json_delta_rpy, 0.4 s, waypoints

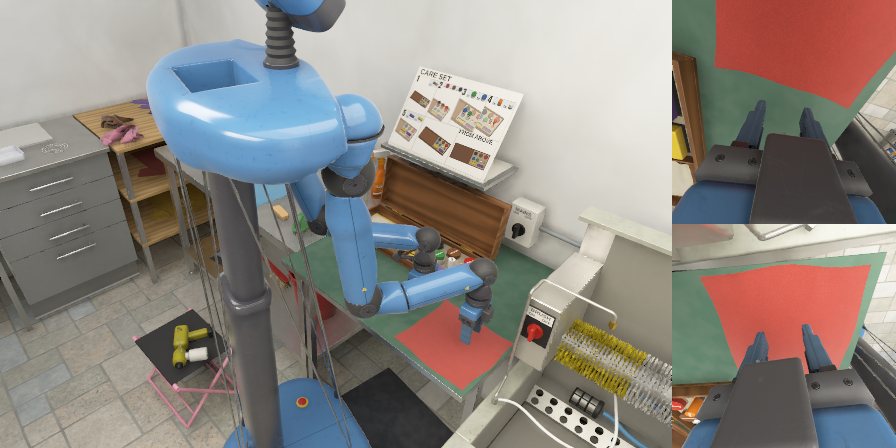R 429 -316 927, 1 -1 -100, -94 -35 0, 50. L 388 -133 928, 1 -1 -100, -94 -35 0, 50. Base. Camera -358 -998 1949, 38 74 -56, 89 -46 0

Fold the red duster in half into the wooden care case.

{"right": {"position": {"x": 7.6, "y": -39.3, "z": -47.2}, "rotation": {"roll": 0.4, "pitch": 0.5, "yaw": -6.6}}, "left": {"position": {"x": 7.2, "y": -39.7, "z": -48.3}, "rotation": {"roll": 0.7, "pitch": 0.4, "yaw": -6.7}}, "base": {"forward": -0.1, "left": 0.1, "turn_left": 0.0}}
